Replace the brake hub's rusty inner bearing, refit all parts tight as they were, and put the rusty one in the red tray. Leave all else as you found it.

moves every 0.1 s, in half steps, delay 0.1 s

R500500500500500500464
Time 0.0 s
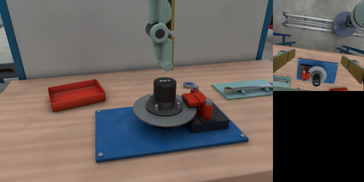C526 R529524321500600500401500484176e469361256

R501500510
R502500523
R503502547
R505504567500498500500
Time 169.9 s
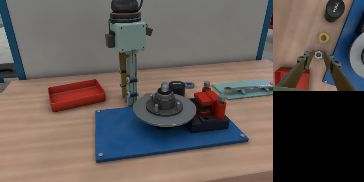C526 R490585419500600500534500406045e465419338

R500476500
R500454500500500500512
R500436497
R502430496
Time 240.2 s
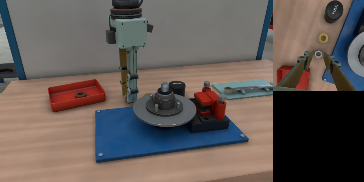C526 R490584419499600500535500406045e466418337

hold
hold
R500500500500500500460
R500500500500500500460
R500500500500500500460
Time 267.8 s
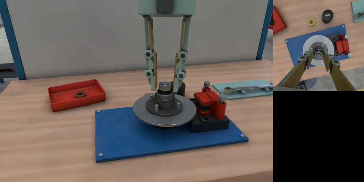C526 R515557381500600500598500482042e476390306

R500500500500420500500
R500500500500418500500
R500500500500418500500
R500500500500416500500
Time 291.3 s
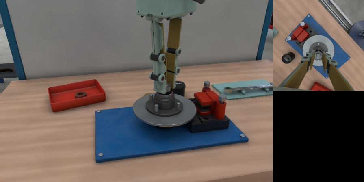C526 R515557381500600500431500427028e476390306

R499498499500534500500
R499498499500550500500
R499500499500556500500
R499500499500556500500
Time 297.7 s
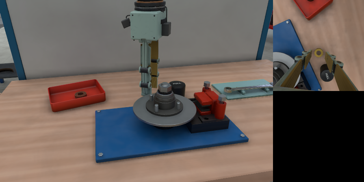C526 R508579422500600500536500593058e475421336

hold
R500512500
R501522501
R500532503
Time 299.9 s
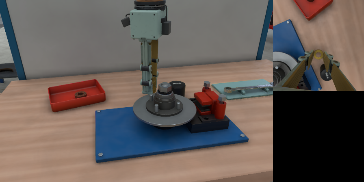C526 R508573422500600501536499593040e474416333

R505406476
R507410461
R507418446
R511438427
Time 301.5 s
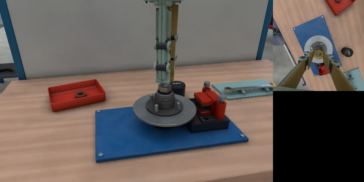C526 R515550381500600500536500593040e474387303

R497512500
R499518501
R500518500
R500518500
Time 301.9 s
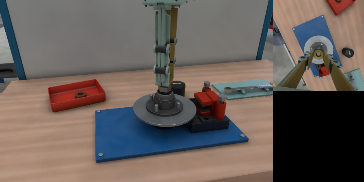C526 R515552381500600500536500593040e475388304

R500516500
R500512500
R500508500
R500504500
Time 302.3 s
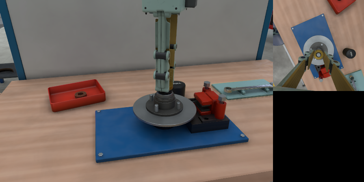C526 R515555381500600500536500593040e476389305

hold
hold
R500502500500500500517
hold
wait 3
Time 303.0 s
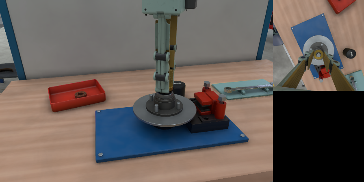C526 R515556381500600500536500593041e476389305

hold
hold
hold
R501486501
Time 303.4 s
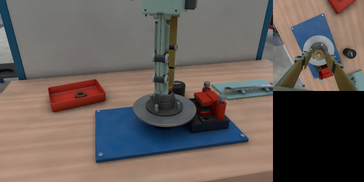C526 R515556381500600500536500593058e476389305

R500462500
R505452514500500500517
R514460539
R525480567
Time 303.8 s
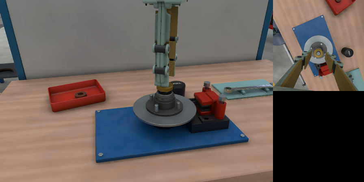C526 R515548383500600501536499593061e474388304

R530492584
R535500596
R536504597
R536508595
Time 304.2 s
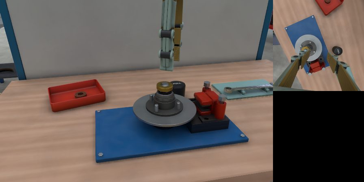C526 R522546401500600499536501593074e479399315

R536518595
R532538587
R526562572
R519580553
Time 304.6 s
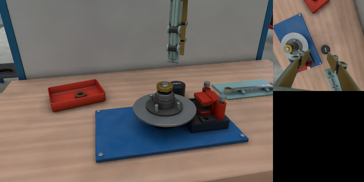C526 R529551420499600498536502593074e484416328

R513586532
R507574516
R503554506
R500530500
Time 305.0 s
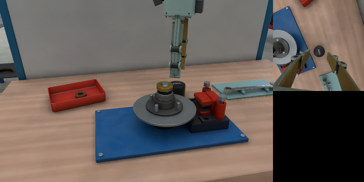C526 R531567426499600498536502593074e487426334

R500512500
hold
hold
R500512500
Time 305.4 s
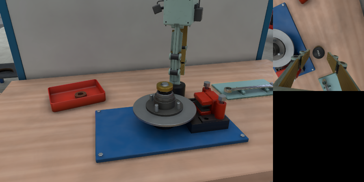C526 R531570426500600500536500593074e487426334

R501526501
R501542501
R500550500
R500544500
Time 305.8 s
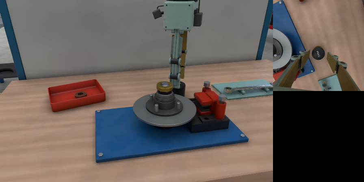C526 R531576426500600500536500593074e488430336

R500532500
hold
R500506500
hold
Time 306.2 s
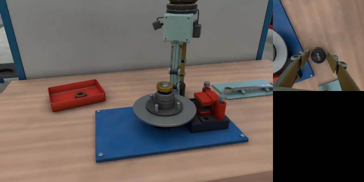C526 R531582426500600500536500593074e488432338

R500500500500500500479
hold
hold
hold
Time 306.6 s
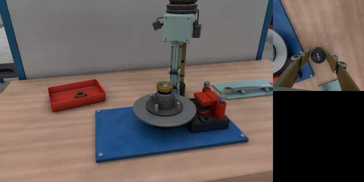C526 R531582426500600500536500593061e488432338

hold
hold
hold
R500494500500500500495
R500484500
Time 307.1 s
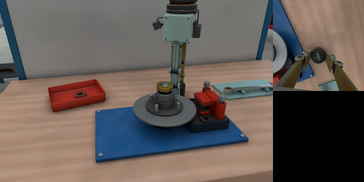C526 R531582426500600500536500593057e488432337

R500468500
R499454499
R497430494
R496410490
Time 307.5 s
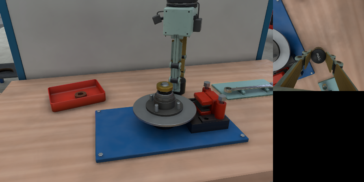C526 R531574426500600500536500593056e487426334

R494400479
R490402469
R483408453
R477420437
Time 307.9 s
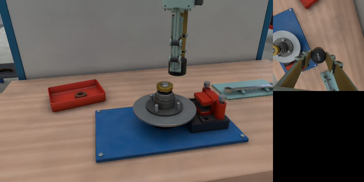C526 R529553421501600501536499593056e482411324

R470444418
R466466405
R464486400
R464496400
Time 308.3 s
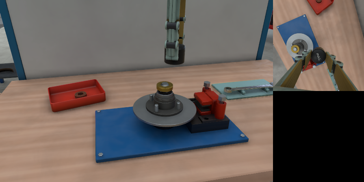C526 R523543403501600502536498593056e477393310

R465504404
R469510414
R478516441
R487520468
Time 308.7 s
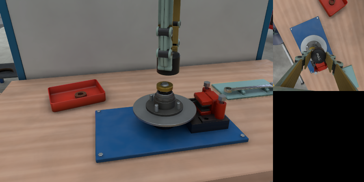C526 R516543384501600502536498593056e473384300

R495518488
R499508496
hold
hold
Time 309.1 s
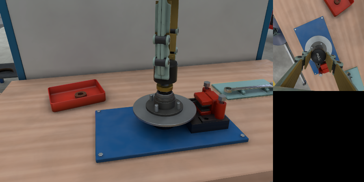C526 R515546381500600500536500593056e473385301

R500508500
R500514500
R501520501
R500524500
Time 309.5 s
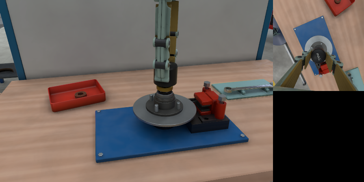C526 R515549381500600500536500593056e474386302

R500538500
R500548500
R500534500
R500512500
